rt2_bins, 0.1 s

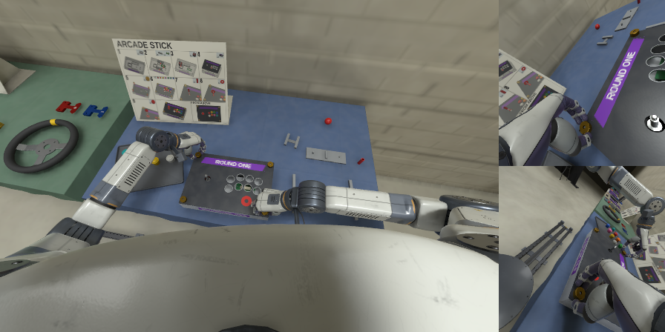R 272 -70 76, 1 -1 -100, 26 97 -1, 25, tips 15 27 124, 24 67 126, 6 68 125, -10 41 62, -21 38 56. L 530 195 76, -1 0 -100, -73 68 1, 22, tips 17 -29 124, 24 -65 125, 6 -67 125, -9 -40 58, -22 -40 53. Base. Head -3 62. Camera 114 -3 728, 47 -2 -88, -5 -100 0

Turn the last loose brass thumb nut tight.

0 128 128 128 128 128 165 188 128 128 128 128 128 128 128 128 128 128 128 128 128 128 128 128 127 128 127 128 165 198 128 128 128 128 128 128 128 128 128 128 128 128 128 128 128 128 128 128 128 128
